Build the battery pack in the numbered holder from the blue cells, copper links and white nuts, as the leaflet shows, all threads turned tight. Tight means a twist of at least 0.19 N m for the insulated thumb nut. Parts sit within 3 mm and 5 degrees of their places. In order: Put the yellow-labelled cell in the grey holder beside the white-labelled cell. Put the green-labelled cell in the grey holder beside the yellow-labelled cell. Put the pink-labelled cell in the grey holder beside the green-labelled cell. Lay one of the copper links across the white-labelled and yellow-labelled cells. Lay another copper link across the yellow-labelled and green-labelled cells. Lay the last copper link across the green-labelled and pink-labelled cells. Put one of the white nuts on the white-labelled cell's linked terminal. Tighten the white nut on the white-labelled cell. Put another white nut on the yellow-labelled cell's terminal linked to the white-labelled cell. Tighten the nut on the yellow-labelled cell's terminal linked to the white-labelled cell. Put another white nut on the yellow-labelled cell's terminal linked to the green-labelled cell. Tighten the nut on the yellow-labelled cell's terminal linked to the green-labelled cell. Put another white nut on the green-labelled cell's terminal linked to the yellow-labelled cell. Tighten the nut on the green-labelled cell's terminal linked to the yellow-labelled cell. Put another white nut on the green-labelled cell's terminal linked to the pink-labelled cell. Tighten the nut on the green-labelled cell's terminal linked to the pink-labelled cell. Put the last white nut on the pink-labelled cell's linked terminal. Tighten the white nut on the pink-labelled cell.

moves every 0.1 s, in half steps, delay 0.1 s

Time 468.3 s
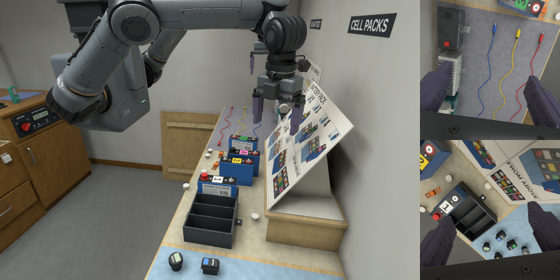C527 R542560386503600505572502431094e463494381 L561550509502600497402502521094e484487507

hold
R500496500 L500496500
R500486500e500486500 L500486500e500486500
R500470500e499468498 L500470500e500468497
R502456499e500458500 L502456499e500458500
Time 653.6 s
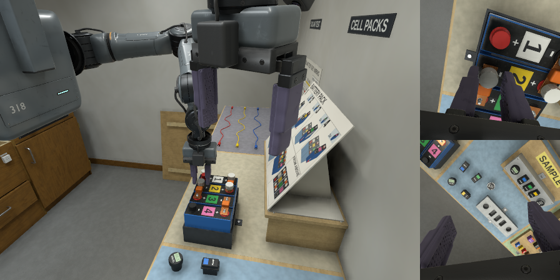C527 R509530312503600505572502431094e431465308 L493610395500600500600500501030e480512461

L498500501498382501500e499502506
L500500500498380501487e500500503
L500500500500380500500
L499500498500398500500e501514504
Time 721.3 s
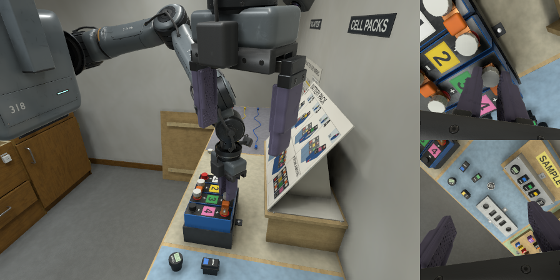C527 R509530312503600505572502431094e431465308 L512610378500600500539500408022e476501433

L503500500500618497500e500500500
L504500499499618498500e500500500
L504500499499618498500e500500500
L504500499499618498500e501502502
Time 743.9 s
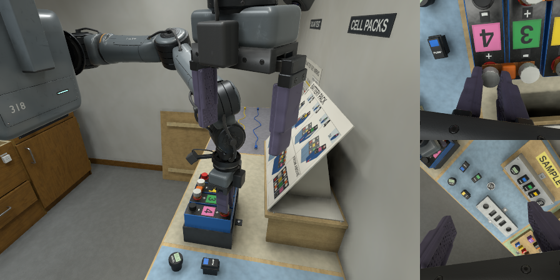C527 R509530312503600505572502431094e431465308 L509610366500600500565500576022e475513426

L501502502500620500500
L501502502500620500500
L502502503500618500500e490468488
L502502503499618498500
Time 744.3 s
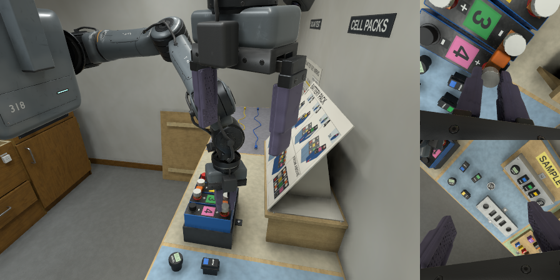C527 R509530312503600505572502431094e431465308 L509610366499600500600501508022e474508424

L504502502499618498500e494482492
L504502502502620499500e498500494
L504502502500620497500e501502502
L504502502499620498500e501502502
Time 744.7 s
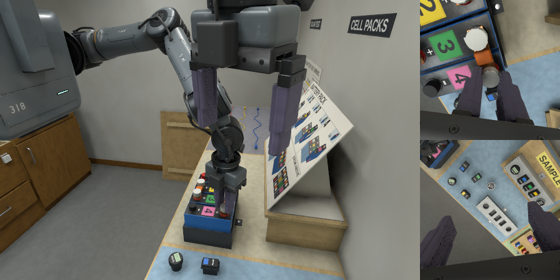C527 R509530312503600505572502431094e431465308 L509610366499600500568501427022e473504422

L506502501499618498500e501504502
L506502501499618498500e500500500
L506502501499618498500e501502502
L506502501499620498500e501504502
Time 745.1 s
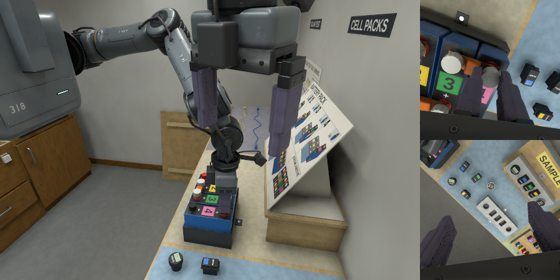C527 R509530312503600505572502431094e431465308 L509610366499600500486500401022e473504422

L506502498499620498500e501504502
L506502498499620498500e500500500
L506502498497618500500e501502502
L503502498497618500500e501502502
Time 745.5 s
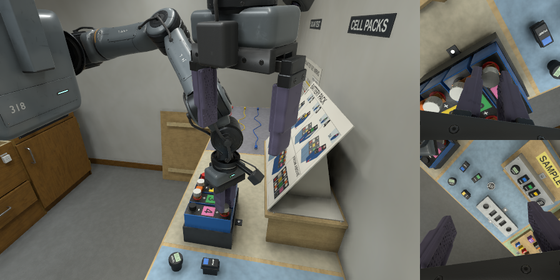C527 R509530312503600505572502431094e431465308 L509610367500600501414500449022e473504422

L503502498497620500500e501502502
L503502498497620500500e501500502
L503502498499620498500e500500500
L503502498499618498500
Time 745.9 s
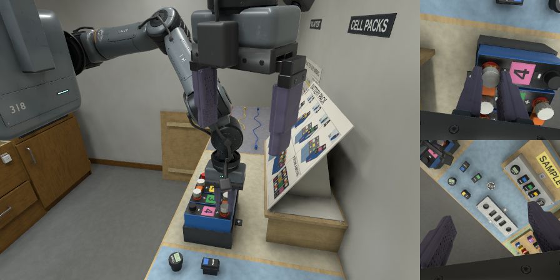C527 R509530312503600505572502431094e431465308 L509610367500600500407500536022e473504423

L502502499499610498500
L502502499500570500500e495490494
L502502499500526500500
hold
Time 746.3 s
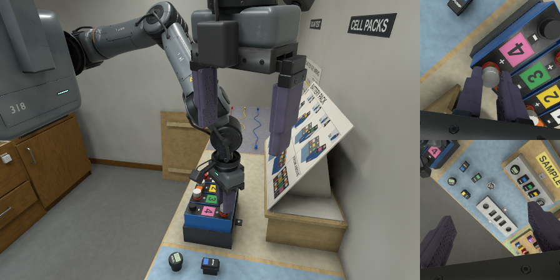C527 R509530312503600505572502431094e431465308 L509610366500600500455500589022e472501421

hold
L500500500500500500500
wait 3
L500500500500500500510
L500500500500500500508
hold
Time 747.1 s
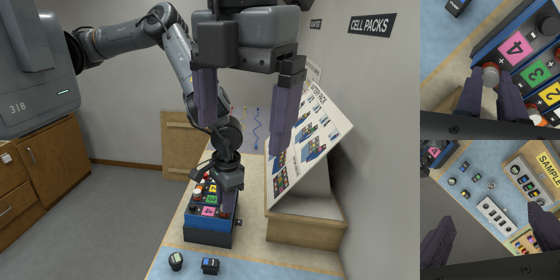C527 R509530312503600505572502431094e431465308 L509610366500600500457500590022e472501421

hold
L500500500500496500500
L502500499500458500500
L502502499499412498500e515538519
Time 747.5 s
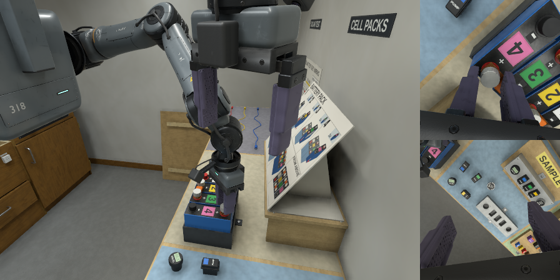C527 R509530312503600505572502431094e431465308 L510610366500600500453500588030e472501421

L500502500500388500500
L498502501500382500500
L500500497500382500500
L500500500500382500500
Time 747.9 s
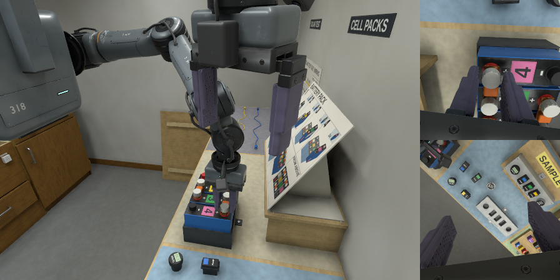C527 R509530312503600505572502431094e431465308 L510610366500600500403500524030e475509425

L500500500500382500500
L500500500500382500500e505524506
L500500500500382500500
L500500500500382500500e502516503
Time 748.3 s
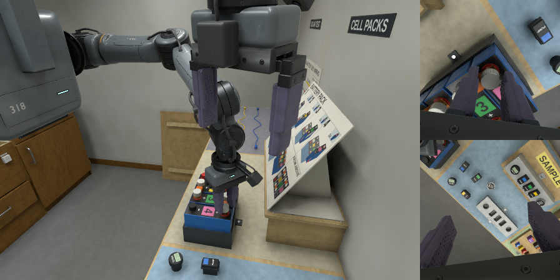C527 R509530312503600505572502431094e431465308 L510610366500600500421500439030e476515427

L500500500500382500500e498506501
L500500500500382500500e502498499
L500500500500382500500e497498500
L500500500500382500500e502502499
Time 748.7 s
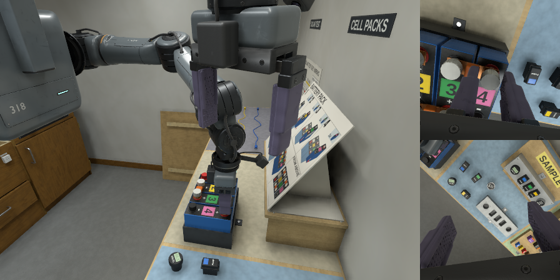C527 R509530312503600505572502431094e431465308 L510610366500600500498500400030e476517427

L499500498500382500500e500498497
L500500500500382500500e500502500
L500498500500382500500e503504500
L500500500500382500500e497500500
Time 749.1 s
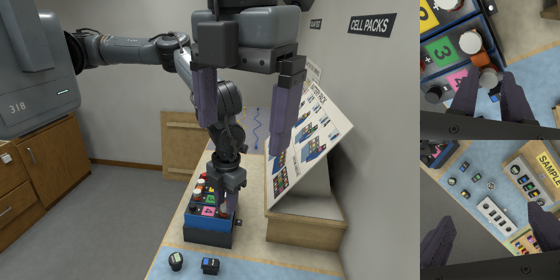C527 R509530312503600505572502431094e431465308 L510610366500600500577500436030e476518427

L500500500500382500500e499494498
L500500500500382500500e499496498
L500500500498382501500e502502503
L500500500498380501500e502500503
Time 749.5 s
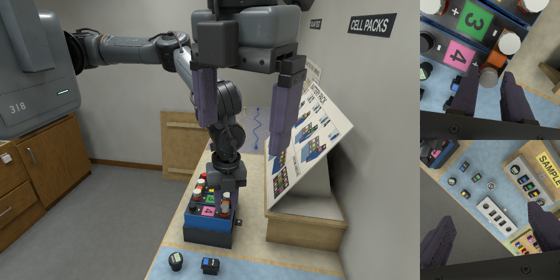C527 R509530312503600505572502431094e431465308 L510610366500600500598500520030e476517427

L500500500500380500500e500500500
L499500498500382500486e503506500
L500500500500382500500
L501500502500388500500
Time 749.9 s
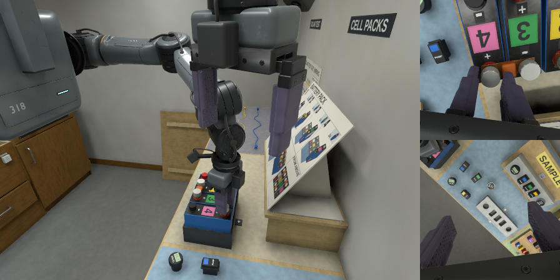C527 R509530312503600505572502431094e431465308 L510610366500600500545500589030e476518427

L500500500500462500500e499490498
L498500501500558500500
L498500501500608500500
L498500501501618502492e498470491
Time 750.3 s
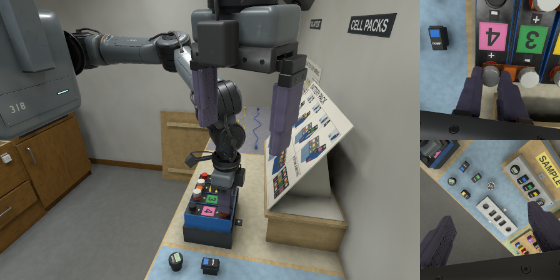C527 R509530312503600505572502431094e431465308 L510610366500600499552500585023e476516427

L498500501501620502500
L500500503500618500500
L500500503502618499500
L502500503502618499500
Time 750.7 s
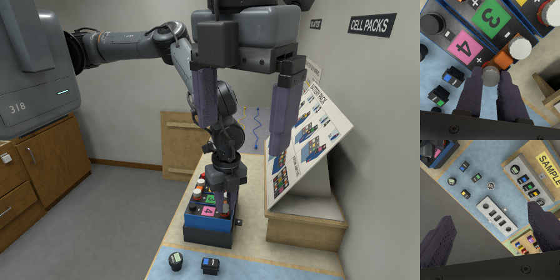C527 R509530312503600505572502431094e431465308 L509610366500600499597501524022e475511426

L502500503502618499500
L504500505502620499500
L504500505502618499500e494482492
L505500503500618497500e498492497
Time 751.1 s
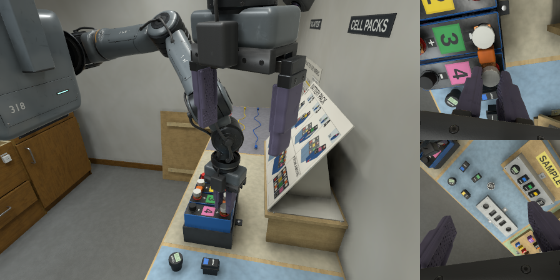C527 R509530312503600505572502431094e431465308 L509610366499600500579501438022e473506423

L505500503499618498500e499496498
L507500502499618498500e499496498
L507500502500618497500e500500500
L508500501500618497500e501502502
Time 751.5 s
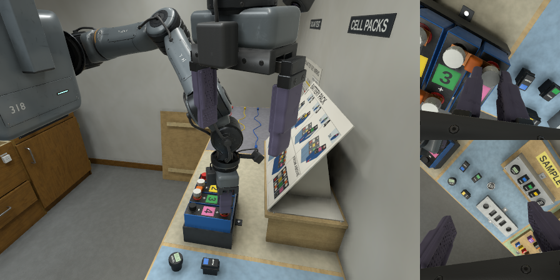C527 R509530312503600505572502431094e431465308 L509610366499600500501500400022e473504423

L507500499499620498500e501502502
L507500499499620498500e500500500
L506500498499618498500e500500500
L506500498497618500500e500498500
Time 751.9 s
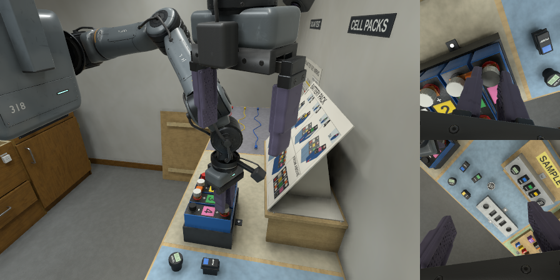C527 R509530312503600505572502431094e431465308 L509610367500600501422500437022e473504422

L505500496497618500500e500498500
L505500496497618500500e500500500
L503500495497620500500e501504502
L502500496497620500510e501502502
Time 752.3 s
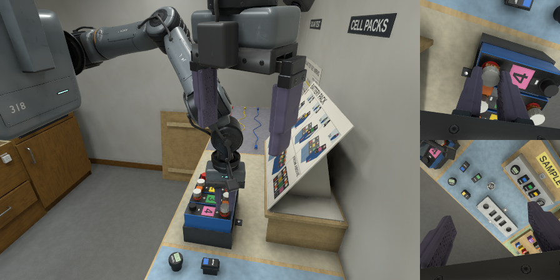C527 R509530312503600506572502431094e431465308 L509610367500600501402500521022e473504422

L502500496497618500508
L502500496499616498500
L500500497500578500500
L500500500500530500500
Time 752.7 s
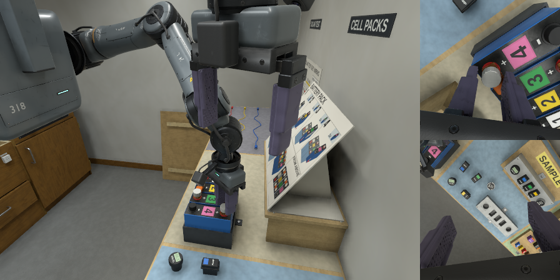C527 R509530312503600505572502431094e431465308 L510610366500600500455500589032e471500420

hold
L500500500500500500500
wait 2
L499500498500450500500e515532519
L499500498500400500500
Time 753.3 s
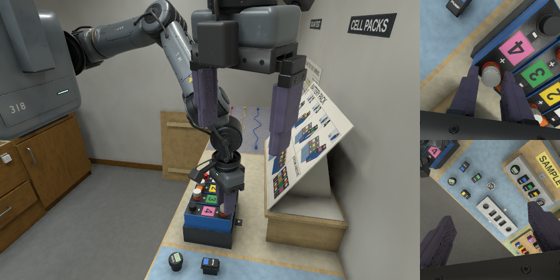C527 R509530312503600505572502431094e431465308 L510610366500600500453500588030e472503422

L501500504500382500500
L501500502500382500500
L500500500500382500500
L500500500500382500500
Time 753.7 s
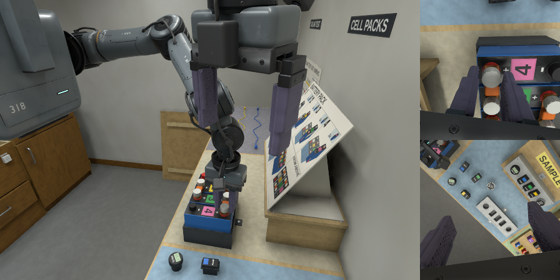C527 R509530312503600505572502431094e431465308 L510610366500600500405500530030e475509425

L500500500500382500500e506520508
L500500500500382500500
L499500498500382500500
L500502500500382500500
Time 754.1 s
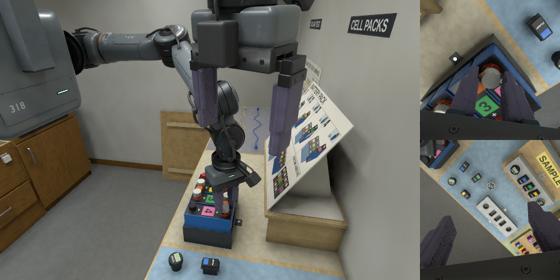C527 R509530312503600505572502431094e431465308 L510610366500600500417500444030e476514426

L501500502500382500500e502514503
L500500500500382500500e502498499
L500500500500382500500e502496499
L499500498500382500500e499500498
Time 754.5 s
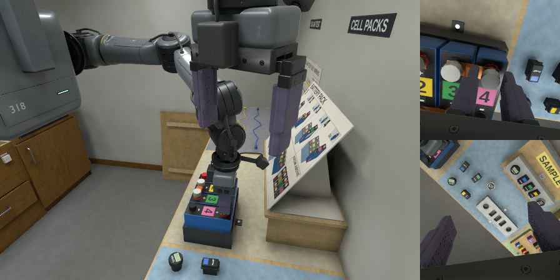C527 R509530312503600505572502431094e431465308 L510610366500600500492500400030e476518427

L500500500500382500500e502500499
L500500500500382500500e500500500
L500500500500382500500e502500499
L500500500500382500500e502500499
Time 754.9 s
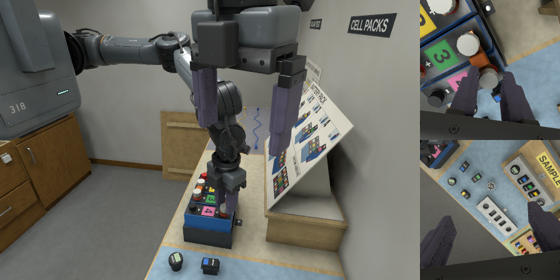C527 R509530312503600505572502431094e431465308 L510610366500600500572500431030e476518427

L500500500500382500500e499496498
L500500500500382500500e502502499
L499500498498382501500e501500502
L500500500498380501500e501498502
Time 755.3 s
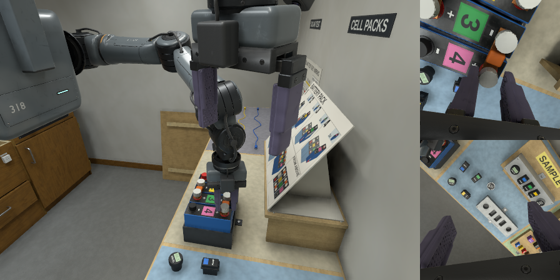C527 R509530312503600505572502431094e431465307 L510610366500600500597500524030e476518427

Re498502504 L501500502500380500500e500502500
L500502500500382500486e501502502
L498500501500382500500
L502496499500398500500
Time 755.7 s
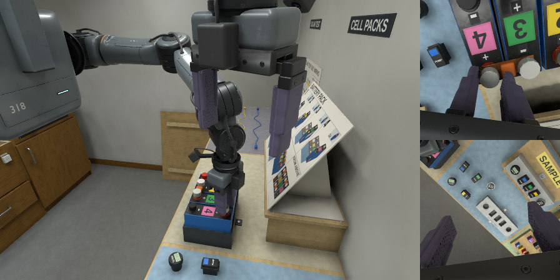C527 R509530312503600505572502431094e431465308 L509611366500600500551500586030e476518427

L500502500501480502500
L500502500500570500500
L500502500500612500500e498472494
L500502500500618500492
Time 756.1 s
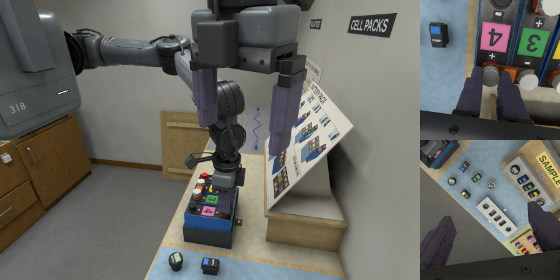C527 R509530312503600505572502431094e431465308 L510610366500600500536500593023e476519427

L500502503500618500500
L500502503500620500500e495468491
L501502502500618500500
L502502503502618499500
